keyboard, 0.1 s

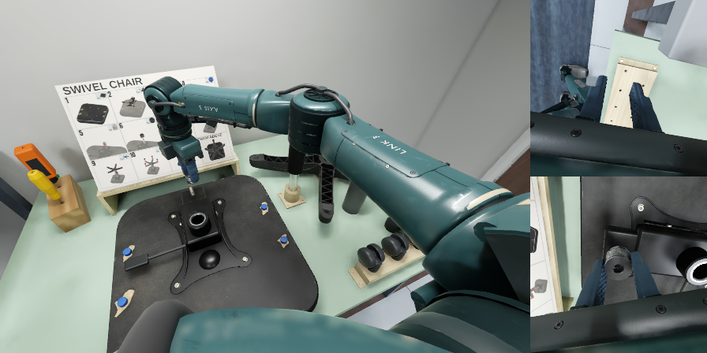R -197 396 426, 0 100 0, 69 0 -72, 31. L -501 432 -107, 0 100 0, -38 0 92, 30. Base. Head -22 44. Camera 592, 0 69 72, 100 0 0

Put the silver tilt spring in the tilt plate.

R> a2 f4 s2 x30
